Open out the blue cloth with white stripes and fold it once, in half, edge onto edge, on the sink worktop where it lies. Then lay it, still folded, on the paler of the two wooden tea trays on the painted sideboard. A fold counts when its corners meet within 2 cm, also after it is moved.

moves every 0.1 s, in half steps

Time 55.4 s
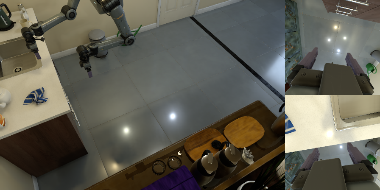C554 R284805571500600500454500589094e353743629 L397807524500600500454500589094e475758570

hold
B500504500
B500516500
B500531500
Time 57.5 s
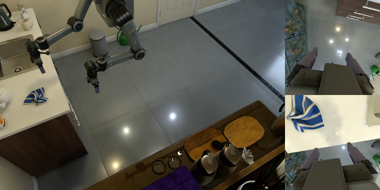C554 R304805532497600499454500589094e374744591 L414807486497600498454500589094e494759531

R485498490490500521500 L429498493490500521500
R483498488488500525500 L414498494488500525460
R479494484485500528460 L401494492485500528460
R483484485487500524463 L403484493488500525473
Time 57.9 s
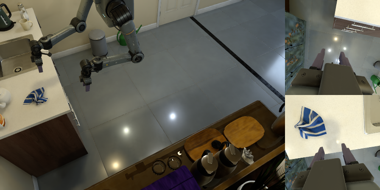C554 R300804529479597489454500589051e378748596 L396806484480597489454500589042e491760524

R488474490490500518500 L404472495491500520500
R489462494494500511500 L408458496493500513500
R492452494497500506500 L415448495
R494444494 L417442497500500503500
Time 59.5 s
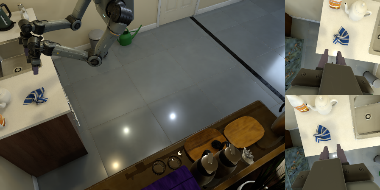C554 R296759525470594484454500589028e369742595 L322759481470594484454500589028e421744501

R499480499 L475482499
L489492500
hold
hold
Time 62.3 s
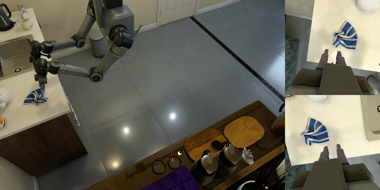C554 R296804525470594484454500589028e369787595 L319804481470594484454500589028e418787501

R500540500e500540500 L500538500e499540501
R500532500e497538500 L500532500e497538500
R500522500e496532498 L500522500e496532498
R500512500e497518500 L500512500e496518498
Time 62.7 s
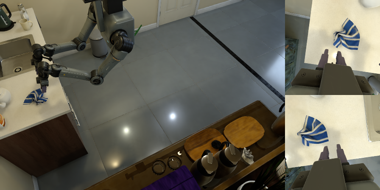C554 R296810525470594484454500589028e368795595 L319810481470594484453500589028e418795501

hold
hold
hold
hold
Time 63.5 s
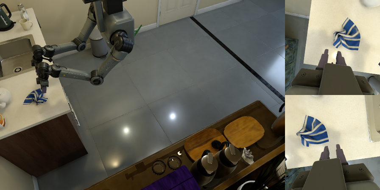C554 R295812524470594484454500589025e368795594 L318813481469594484454500589028e418796501

R496548476498502504500 L483548508498502504500
R495566469497502506500 L479564509497502506500
R494576462496500507500 L474578514496500507500
R494578459496500507500 L473582512496500507500
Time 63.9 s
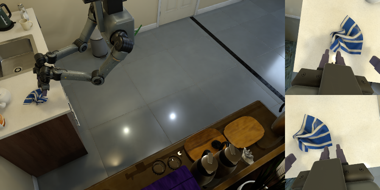C554 R294828517466592482454500589025e371796592 L313828484466592482454501589024e419797503

R494576462497500506500 L474576511498500507500
R494566470497500506500 L480566508
R495552480 L487554507498500504500
R499540490 L493540504
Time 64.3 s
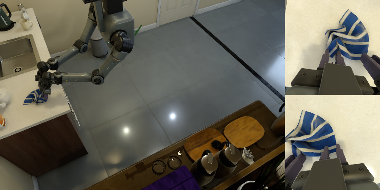C554 R293841511463591481454500589025e373796589 L309841485463591481454500589024e419798504

R499528496 L497528503
R499518499 L499518501
R500512500 L500512500
R501510501 L503512500500500500497
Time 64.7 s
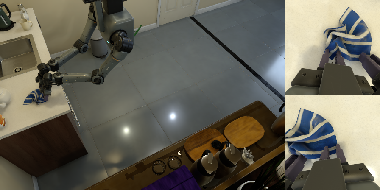C554 R293844510463591481454500589025e374795588 L308844485462590480454500589024e419798505

L503512500501500499509
hold
hold
hold
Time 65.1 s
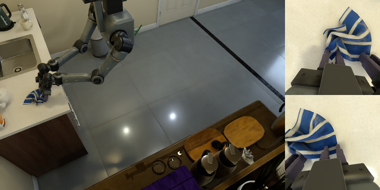C554 R293844510463591480454500589025e374796588 L308844485462591480454500589023e419798505

L506512500500500500500
hold
hold
R504508502500500500490 L506510500501500499490
R504506499500500500490 L506506500501500499490
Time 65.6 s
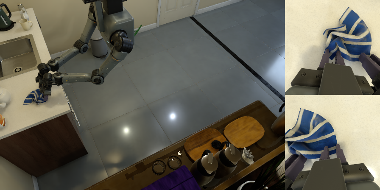C554 R293844510463591480454500589025e374796588 L308844485462590480454500589023e419798505

R507506493500500500490 L506506500501500499490
R510506490
R509506492501500499492 L504506502501500499492
R507506496501500499492 L503506503500500500493
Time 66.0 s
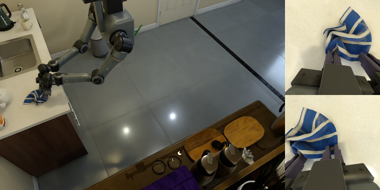C554 R294844508463591481454500589015e374795587 L308844485462591481454500589003e419798505

R504506499500500500492
L503506500501500499495
hold
R503506503501500499495
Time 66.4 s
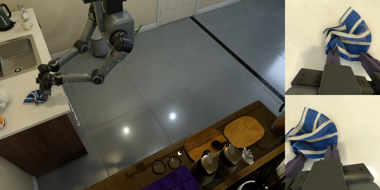C554 R294844508462590480454500589002e374795587 L308844485462591481454500589002e419798505

hold
hold
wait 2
R500496503499500501500 L501496499499500501500
R497482503498500504500 L500482497497500503500
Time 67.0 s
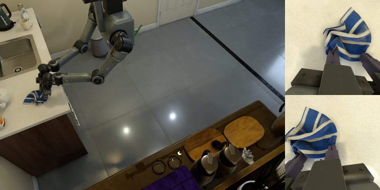C554 R294843508462590480454500589002e374795587 L308843485462590480454500589002e419798505

R489458500498500507500 L493458493496500507500
R480434497496500510500 L483434488496500510500
R475418497493500513500 L478418482494500511500
R470410498494500514500 L475408480494500514500
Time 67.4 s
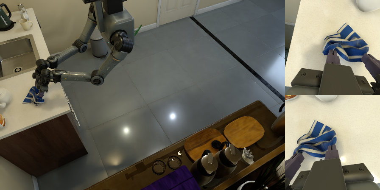C554 R290830508456587477454500589002e372795589 L305830483456587477454500589002e419797502

R465404498494500514500 L472404477493500515500
R460400496493500515500 L468402472491500517500
R458402496493500515500 L467400471491500514500
R458402496493500515500 L468400472491500514500
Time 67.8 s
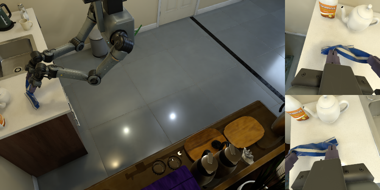C554 R282808507446580472454500589002e366791589 L299808477446580472454500589002e414792498

R458402496493500515500 L465402472493500515500
R456406492493500515500 L464408471493500515500
R448418486491500517500 L454416469491500517500
R440432480491500517500 L444430465491498517500
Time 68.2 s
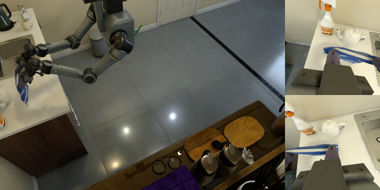C554 R272788505437571468454500589002e360783587 L290788471437571467454500589002e408784495

R440454474493500515500 L441454465493498515500
R447476476494500511500 L448476469494500514500
R473508489497500506500 L476506484
R504534504 L507532502500500500500
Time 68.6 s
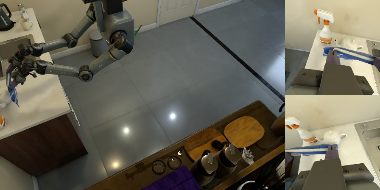C554 R261781500432564464453500589002e357776583 L280781465431563465454500589002e403776494

R538558522503502494500 L539556518503498494500
R561570535506502489500 L564570530506498489500
R571574540509500486500 L573574536506500486500
R573576541510500485500 L574576537507500485500
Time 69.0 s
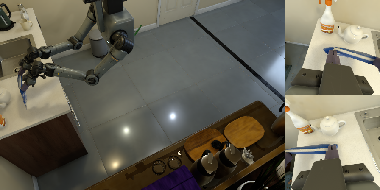C554 R275797508437570467454500589002e363788589 L293797472437570467454500589002e411788495

R570578538509500483500 L573576536507498485500
R568580537507500485500 L571578534507498485500
R568580537509500486500 L570582533509500483500
R567582538510502485500 L568582534509500483500
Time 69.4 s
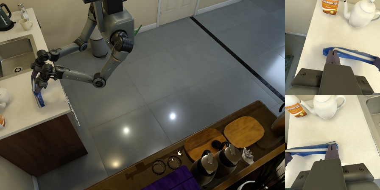C554 R290814515445579471454500589002e370799598 L309814480445579472455500589002e423799497

R566584537509502483500 L567582533507498485500
R566584537507500485500 L567582533507498485500
R564578536509500486500 L567578533507500485500
R563572534509500486500 L564572533507500487500
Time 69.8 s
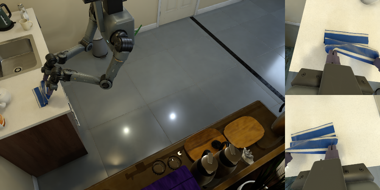C554 R304831523454586476454500589002e379806606 L323831487454586476455500589002e434806500

R559562533507500487500 L560562528506498489500
R554554531507500490500 L556552527506498489500
R547542527506500492500 L549540522504500490500
R538530522504500493500 L541530519503500492500
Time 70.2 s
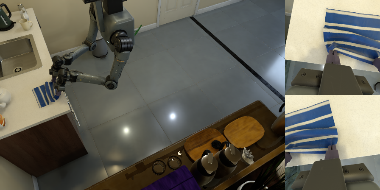C554 R316841529461590479454500589002e386811612 L334841493460590480455500589002e443811502

R525520515503500494500 L528522512
R514514512 L518514508502498496500
R506508506
R500502503503502500500
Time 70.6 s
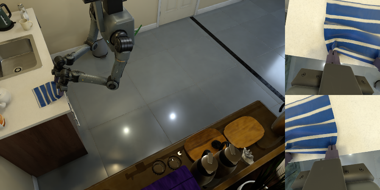C554 R319844531462590480454500589002e388812615 L338844495463591480454500589002e446812503

hold
hold
L501502499
R501500501500500500500 L501500499
R503490503 L504490499499500501500
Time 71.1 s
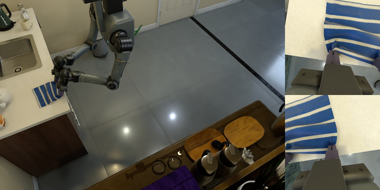C554 R319844531462591480454500589002e387812615 L337844495463591480454500589002e446812503

R504474504500500503500 L507476502498500504500
R508450506497500506500 L511456503497498506500
R514430509497500508500 L517436506496498507500
R518412513496500510500 L521418508496498510500
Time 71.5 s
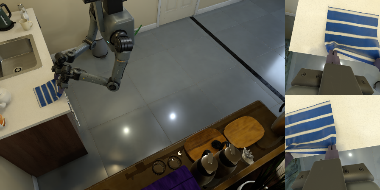C554 R321833532459589478454500589002e383811619 L340834496459588478454500589002e448811499

R524402516494500511500 L525406512494500511500
R529400516495500513500 L531404515493500513500
R532400519495500513500 L535406516494498511500
R536400521494500511500 L538406516494498511500
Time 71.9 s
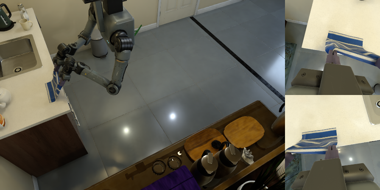C554 R328812535451583474454500589002e371805627 L346813499451583474454500589002e450808487

R538402522494500511500 L541408519494500511500
R536416521496502510500 L539420518496500510500
R532436519497502508500 L535438516496498507500
R520470512 L522474509
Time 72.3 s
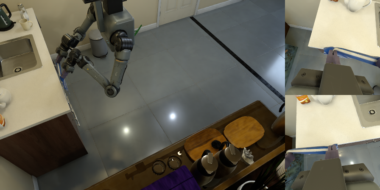C554 R336793540445578471454501589002e360798631 L355796504444578471454500589002e448803478

R503506503503500497500 L506508500501500499500
R478532491504500493500 L479534487504500493500
R452544476506500492500 L453544473504498490500
R426538463506500492500 L429538463504498490500
